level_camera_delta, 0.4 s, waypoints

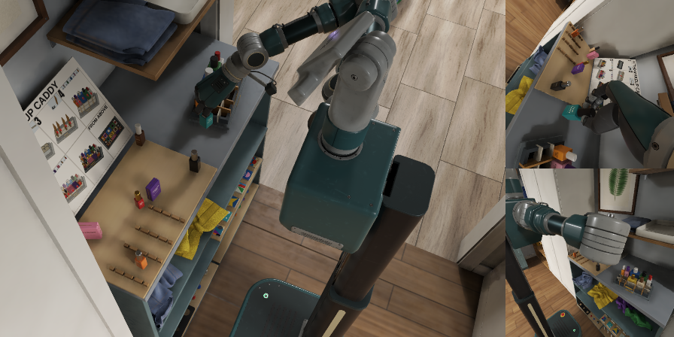R -56 1132 916, -30 92 25, -64 0 -77, 13, tips 15 32 124, 24 59 125, 6 60 126, -10 43 56, -22 42 51. Base. Camera 1321, 5 84 54, 100 -6 0

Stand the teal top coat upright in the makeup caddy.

R527499570499469498487t501512496i498495498m500493497r500500500l500500500 B500500500
